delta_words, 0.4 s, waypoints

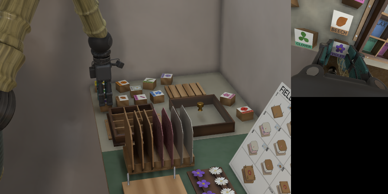R -184 783 1630, 0 100 0, 19 0 -98, 45. Base. Camera 832, -2 43 90, 100 4 0

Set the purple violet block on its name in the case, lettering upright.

R right 29 up 48 near 20 close 10 B500500500
